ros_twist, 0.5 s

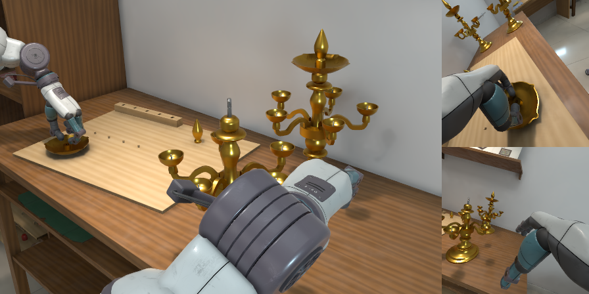R 602 -498 278, 29 43 -86, 88 23 41, 119, tips 21 -14 152, 30 130 154, 6 130 155. L 538 504 38, -2 3 -100, -48 87 4, 11, tips 24 -36 133, 26 -80 135, 9 -54 93. Base. Camera 236 -939 664, 44 79 -42, 86 -50 -3

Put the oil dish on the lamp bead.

right_twist: {linear: {x: 0.000, y: 0.000, z: 0.000}, angular: {x: 0.00, y: 0.00, z: 0.00}}
right_gripper: {position: 0.119}
right_thumb: {thumb_x: 0.000, thumb_y: 0.000, thumb_z: 0.000}
right_index: {index_x: 0.000, index_y: 0.000, index_z: 0.000}
right_middle: {middle_x: 0.000, middle_y: 0.000, middle_z: 0.000}
left_twist: {linear: {x: 0.001, y: -0.002, z: -0.029}, angular: {x: -0.02, y: -0.01, z: 0.00}}
left_gripper: {position: 0.011}
left_thumb: {thumb_x: 0.000, thumb_y: 0.000, thumb_z: 0.000}
left_index: {index_x: 0.000, index_y: 0.000, index_z: 0.000}
left_middle: {middle_x: 0.000, middle_y: 0.000, middle_z: 0.000}
cmd_vel: {linear: {x: 0.000, y: 0.000}, angular: {z: 0.000}}
